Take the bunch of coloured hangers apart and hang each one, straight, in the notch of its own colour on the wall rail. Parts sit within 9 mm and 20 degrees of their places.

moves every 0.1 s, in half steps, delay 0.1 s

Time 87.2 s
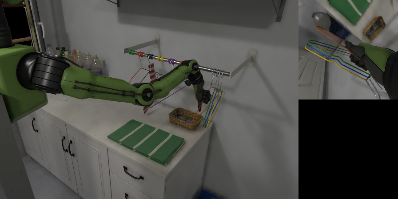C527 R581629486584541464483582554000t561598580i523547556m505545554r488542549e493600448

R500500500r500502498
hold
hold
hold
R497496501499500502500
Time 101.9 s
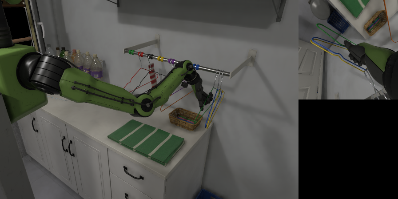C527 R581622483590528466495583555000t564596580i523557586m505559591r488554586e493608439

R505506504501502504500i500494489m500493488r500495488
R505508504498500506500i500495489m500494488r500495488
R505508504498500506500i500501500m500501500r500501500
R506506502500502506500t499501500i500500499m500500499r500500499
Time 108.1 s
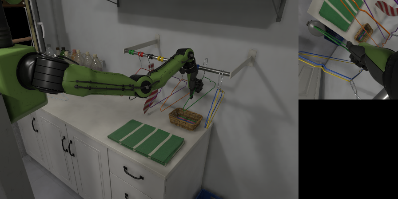C527 R573621499579551467475576559000t554600578i523546556m505545554r488542547e491593457

R510518518505498504500
R509526512503498503500
R506530506
R501536503
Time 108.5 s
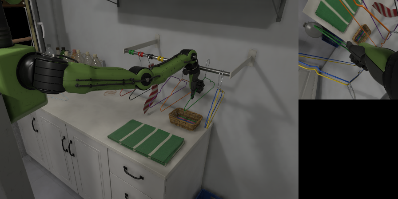C527 R575624502578555470472574561000t554600578i523546556m505545554r488542547e491586460

R497540501
R495544496499500497500
R494546494498502495500
R493540491
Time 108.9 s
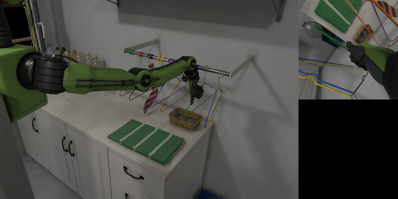C527 R575633502579554470472575560000t554600578i523546556m505545554r488542547e490589460

R494530494499502497500
R495516496
hold
hold
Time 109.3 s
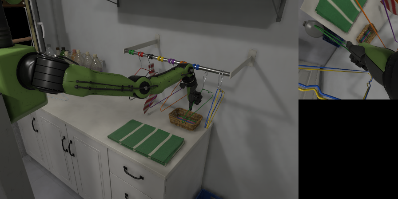C527 R574640501579552468474576560000t554600578i523546556m505545554r488542547e489596458

hold
hold
R496504494500502500500
R489512490499504497500
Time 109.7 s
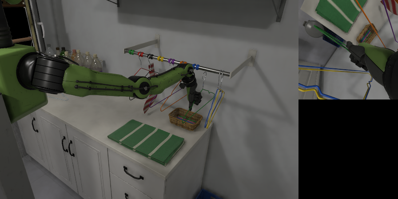C527 R574640501579552468475576560000t554600578i523546556m505545554r488542547e489596458

R481520483498504495500
R471526475496506494500
R457534464496508492500
R446540456496508492500
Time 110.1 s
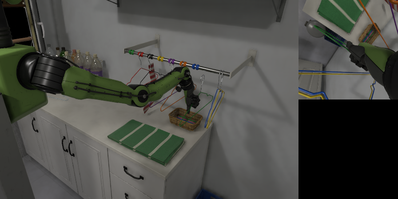C527 R570644497580549465479578559000t554600578i523546556m505545554r488542547e487606453

R433542449497506490500
R426542445499506491500
R424542439501506492500
R422542437500504494500
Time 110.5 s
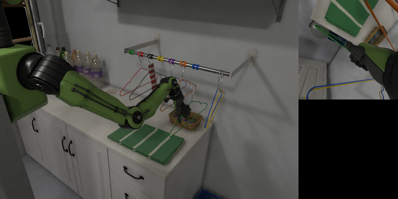C527 R556652487581543460487580559000t554600578i523546556m505545554r488542547e481624437

R419540436500500494500
R417536439502498494500
R412534444503494497500
R407528451504488499500
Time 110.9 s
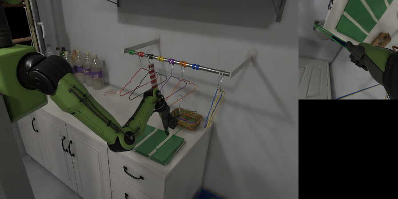C527 R539661473583539461491580560000t554600578i523546556m505545554r488542547e474635416

R400522465504482501500
R397518481504476506500
R397514502503472510500
R398508524502470513500
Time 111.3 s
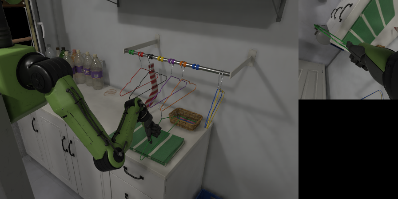C527 R517666466587542473482577561000t554600578i523546556m505545554r488542547e465639398

R404504545501470515500
R411502560501470515500
R417498568501468515500
R421496570499468516500
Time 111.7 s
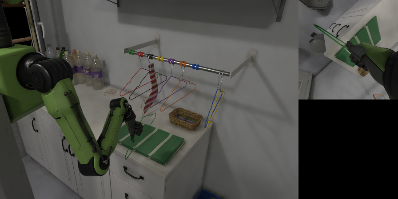C527 R497668474586551493461574555000t554600578i523546556m505545554r488542547e450647401

R422496570496470518500
R424494571493470519500
R429494570492470518500
R431494571492470518500
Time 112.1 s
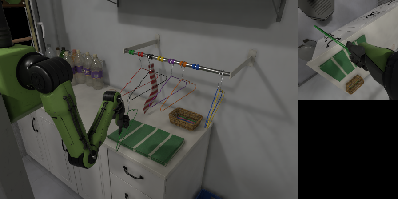C527 R480667490578561511440569541000t554600578i523546556m505545554r488542547e436651418

R435492577491472520500
R439488583491474520500
R451486593494478517500
R465486600495486515500
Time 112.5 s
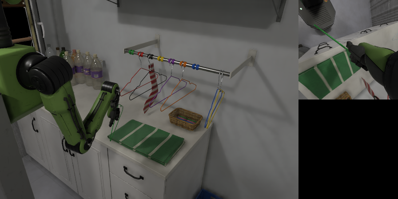C527 R466666507565573522424561522000t554600578i523546556m505545554r488542547e427648438

R480484605498496512500
R495480606501506509500
R505476606504514508500
R512470604506522506500
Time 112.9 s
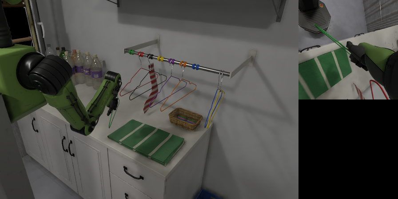C527 R461662529557579523418555518000t554600578i523546556m505545554r488542547e429639458

R517464603509528505500
R521462598511532504500
R525462593513532505500
R529464588513532505500
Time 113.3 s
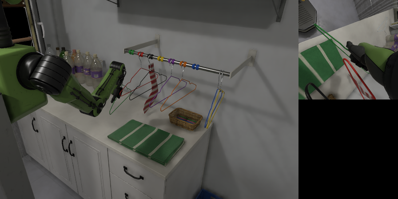C527 R465655551558580515421550535000t554600578i523546556m505545554r488542547e435625474

R530466583511532504500
R531470574511530504500
R528474560509526503500
R525478545508520503500
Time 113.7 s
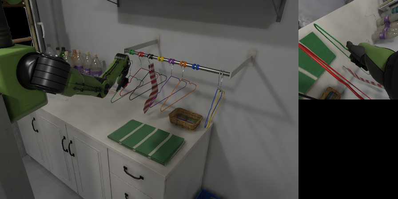C527 R472648569558581508430545556000t554600578i523546556m505545554r488542547e442606486

R520480528508516501500
R513486517506512500500
R506494508504506501500
hold
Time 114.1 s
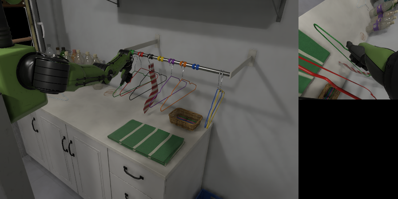C527 R476644575558582504437541566000t554600578i523546556m505545554r488542547e445593491

hold
hold
R502490505503498499500
R506480508503496497500
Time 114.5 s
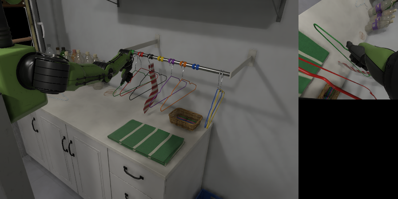C527 R476644576558582504438541567000t554600578i523546556m505545554r488542547e445593491

R509470512504494495500
R511462512504494495500
R507458511501496496500
R504460506
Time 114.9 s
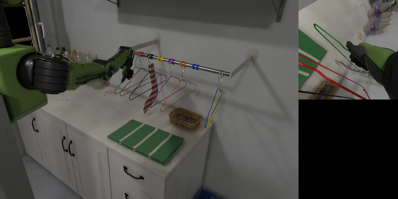C527 R478638578560579508437541566000t554600578i523546556m505545554r488542547e446589492

R500462500
R497464497
R496468494497500501500
R494472492
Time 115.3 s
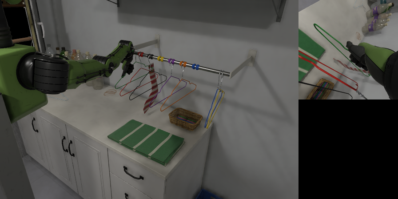C527 R478630579561579509437542565000t554600578i523546556m505545554r488542547e446586493

R491478488
R488488485501498503500
R487494483
R488504481
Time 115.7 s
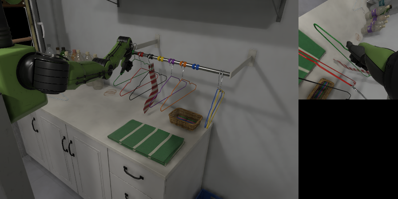C527 R477625576560580508436541565000t554600578i523546556m505545554r488542547e445590492

R489512483501500503500
R490518486
R492522487
R493524491500498500500
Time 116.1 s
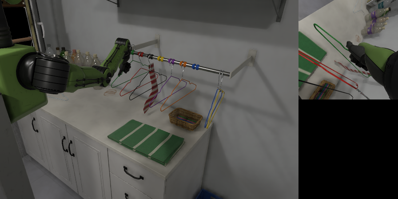C527 R474627573559580509435540565000t554600578i523546556m505545554r488542547e443598490

R496526494
R499526497
R500520500
R500514500
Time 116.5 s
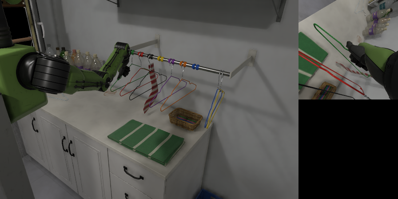C527 R473632571558580510434540564000t554600578i523546556m505545554r488542547e442603488

R500508500
hold
hold
hold
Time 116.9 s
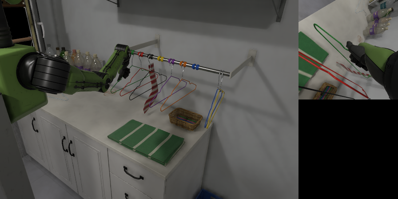C527 R473635572558581510434540564000t554600578i523546556m505545554r488542547e442603488

R499496496499504502500t501500500i500500501m500500501r500499502
R500492494496506505500t504498501i499500520m500499522r500497522
R501490492t507497502i500518542m500517547r500511545
R501490492497502501500t508497502i501534544m500538552r499537553
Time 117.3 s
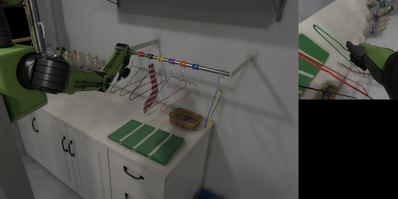C527 R473634571557582507435540565000t557599578i522544568m505542567r488538560e442603488

R501490492t506497501m500538533
R498484493
R494480492i500507501m500510502r499510502
R490476492t501500500
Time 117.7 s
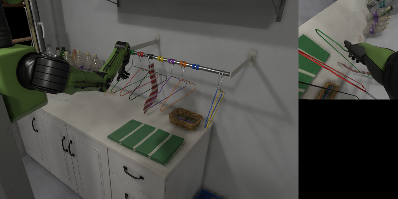C527 R473631569557582506435540565000t564596580i523578605m505581611r487576605e443603488

R484474497502498501500m500502500
R476472502501498503500
R477466498501500503500
R482458490504500501500
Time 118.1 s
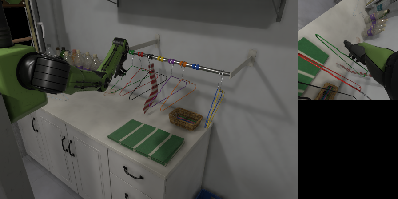C527 R469625568556583508434538565000t565596580i523580605m505584611r487579605e441603488

R489466483509498499500
R491476482516496497500
R494480481519496494500
R493482483519496494500
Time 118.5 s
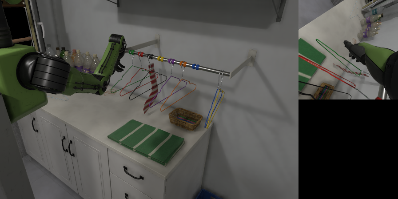C527 R466618565557581516434533567000t564596580i523580605m505584611r486579605e439606487

R495490490
R499496497503500499500
R502500501
hold
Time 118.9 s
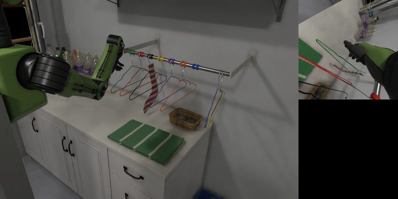C527 R465616564558578523433530568000t564596580i523580605m505584611r486579605e437611484

hold
hold
R511498493503502499500i499480487m500478485r501479486
R524498485504504495500i500494496m500493495r501494496
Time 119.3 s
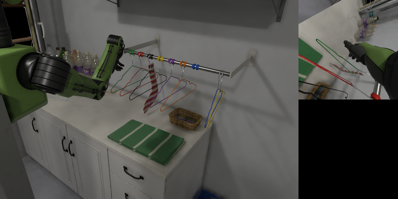C527 R466616563558578522433530568000t564596580i523579604m505583610r487577605e437611484

R539498473505506493500t499501500i500496498m500495497r501496498
R553496463508508490500t498501500i500496497m500496497r500496497
R566494451509510486500t499500500i500495496m500494496r500495497
R575492442508510482500i500494496m500494495r500495496
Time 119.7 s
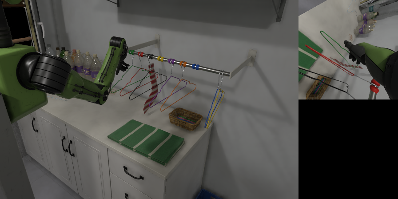C527 R475615557564573523439530573000t563597580i523566596m505568601r487564597e440616481

R579492437505512480500t498501499i500495495m500494495r501495496
R581492437503512480500t496502499i500495495m500495495
R581492437501512479500t496502499m500496496r500497497
R579494437499510478500t495502499i500497497m500497496r500497497
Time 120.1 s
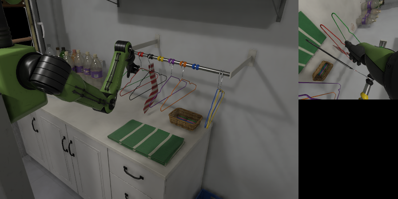C527 R492613544576562520450535579000t560598579i523560591m505562595r488559593e449622472

R577494436495510479500t496502499m500497497
R579492437492512480500t496501499i500498497m500498497r500498498
R579492437490512482500i500498498m500498498r500498498
R579492437487512483500i500499498m500498498
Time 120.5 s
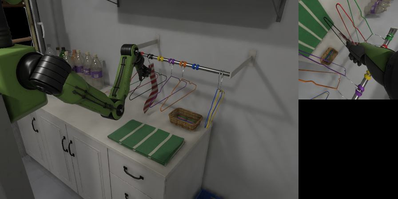C527 R509611530586551511462545581000t555600578i523558587m505559591r488556590e460625463

R579492437486512485500t510496502i500500499m500500499r500499496
R579494437484514484500t510496502m500501500
R579496437483514488500t507497501
R579498437482514490500
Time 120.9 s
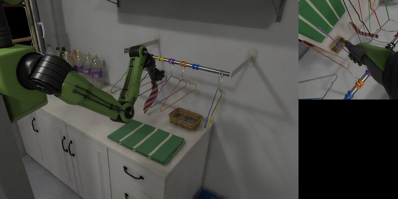C527 R527609516591541498476558578000t563596580i523557586m505558590r488555586e471624454

R580502441480514491500
R582508442479512493500
R583512444481512493500
R583516444483512494500
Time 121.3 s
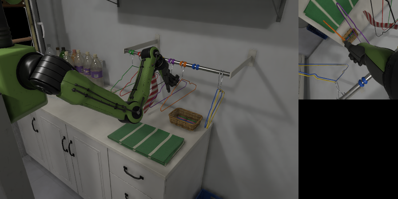C527 R544610503593534484487570571000t564596579i523557586m505558590r488555585e481619446

R584520447483510494500
R584522447483508494500
R584524449485506495500
R580526452487506494500
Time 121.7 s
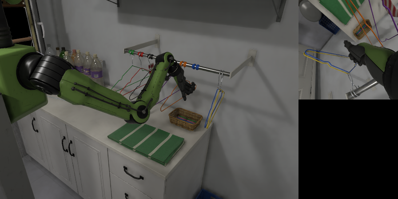C527 R563614491592527473495579562000t564596579i523557586m505558590r488555585e488615439

R570524459489502494500
R557522465491502495500
R541516472493500495500
R526510481497500497500
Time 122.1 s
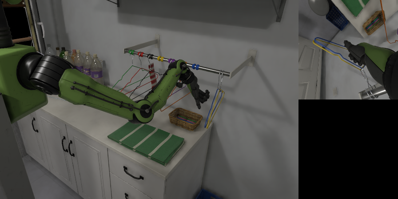C527 R578619481593521469500583556000t564596579i523557586m505558590r488555585e492612434

R512504491499500497500
hold
R499500502
hold
hold
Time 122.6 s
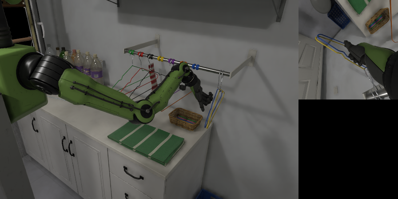C527 R580620480593519468501584555000t564596579i523557586m505558590r488555585e493611433

R503506503499500502500
R509516505498498506500
R514528509498498506500
R517536512498498506500
R518532510499498504500
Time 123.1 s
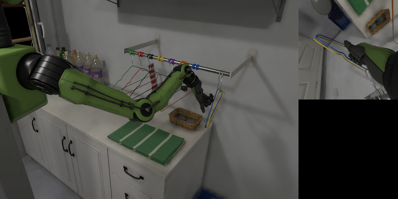C527 R582623481593521469499584554000t564596579i523557586m505558590r488555585e493611435

R517526506499498502500
R519514500
R518504496
R511494493
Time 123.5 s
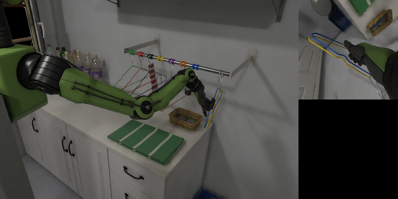C527 R586629482593523470496584553000t564596579i523557586m505558590r488555585e493609438

R504486495
R501482498
R500480500500500500500
R497480501500502500500
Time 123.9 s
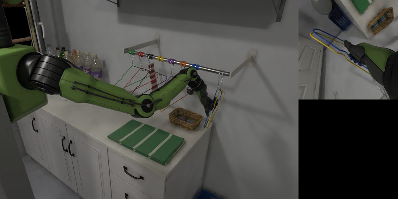C527 R588627481593523470496585553000t564596579i523557586m505558590r488555585e493607438

R493480502501502503500
R490484505503504503500
R485488505504506506500
R485492505504506506500
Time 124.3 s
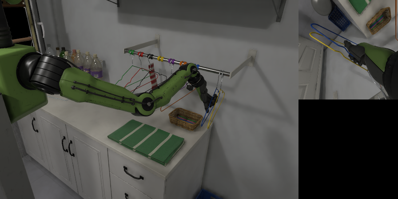C527 R587623481592524468496584554000t564596579i523557586m505558590r488555585e494606439

R488494504502504505500
hold
hold
R500498500
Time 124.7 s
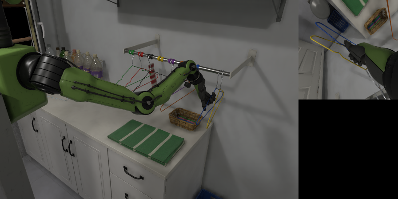C527 R584622482590528466495583555000t564596579i523557586m505558590r488555585e494605440

hold
hold
hold
R502502501501502503500i500494489m500493488r500494489
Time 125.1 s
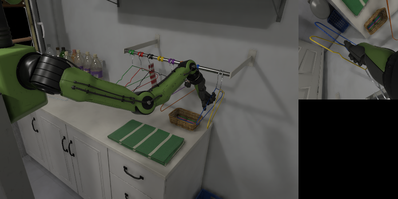C527 R584622482590528466495583556000t564596579i523557586m505558590r488555585e494605440

R506504502501502504500
R508506503501500504500i500494489m500494488r500494488
R506508502498500506500i500496492m500496490r500496490
R506508502500500506500i500500499m500500499r500500499
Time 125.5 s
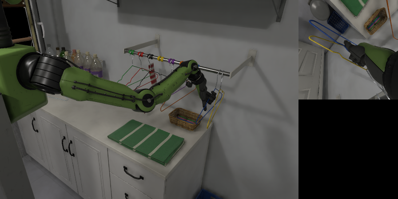C527 R586623482588531465493583556000t564596579i523550573m505551577r488548572e494603442

R506506502500502506500t498501500i500500499m500500499r500500499
R504506501500500506500t496502500i500500499m500500499r500500499
R501506503499500504500t495502499i500500498r500500498
R501504503501500504500t495502499i500500497m500500497r500500498
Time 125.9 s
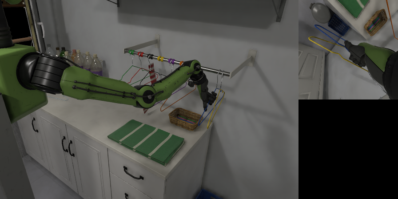C527 R587625482587535464490583555000t562597579i523550571m505550573r488547569e495600445

Rt496502499m500500497r500500498
R500500500t496502499i500500497m500500496r500500497
R500502500499500502500i500500497m500500496r500500497
R500502500i500500497m500500496r500500497
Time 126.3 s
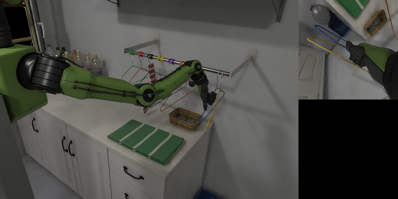C527 R587625483586536464488583555000t556599578i523550567m505550569r488547566e495599446

R499502502t499500500i500500497m500500497r500500497
R499502502t499500500i500500497m500500497r500500497
R499502502499500502500i500500497m500500497r500500497
Ri500500497m500501497
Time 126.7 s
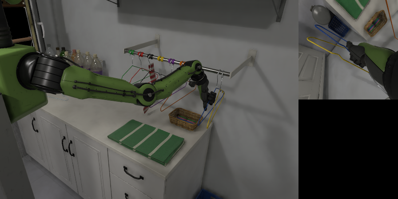C527 R587626483586537464488582555000t554600578i523550563m505550565r488547562e495599446

R500500500499500502500m500501497r500501497
R500502500i501501497m500501497
Ri501501497m500501497r500501497
R499502502501500503500m500501496
